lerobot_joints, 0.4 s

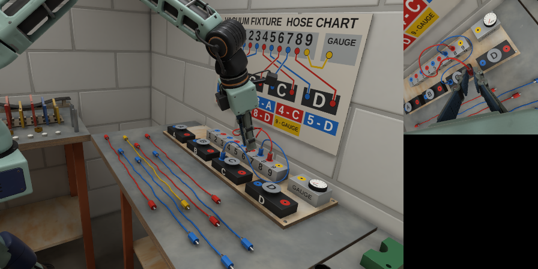R joints -1 43 -53 95 67 52 -50, 571 -307 1013, 43 -2 -90, -45 -87 -19, 14. Torso joints 386. Base. Camera -4 -705 1287, 66 66 -36, 72 -69 6
{"j1.pos": -0.7, "j2.pos": 43.0, "j3.pos": -52.7, "j4.pos": 95.3, "j5.pos": 66.6, "j6.pos": 52.1, "j7.pos": -49.9, "grip.pos": 10, "t1.pos": 386.2, "forward.pos": 0.0, "left.pos": 0.0, "turn_left.pos": 0.0}

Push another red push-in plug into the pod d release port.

{"j1.pos": 14.8, "j2.pos": 44.9, "j3.pos": -42.3, "j4.pos": 98.8, "j5.pos": 89.2, "j6.pos": 44.4, "j7.pos": -92.1, "grip.pos": 0, "t1.pos": 386.8, "forward.pos": -0.1, "left.pos": 0.0, "turn_left.pos": 0.0}
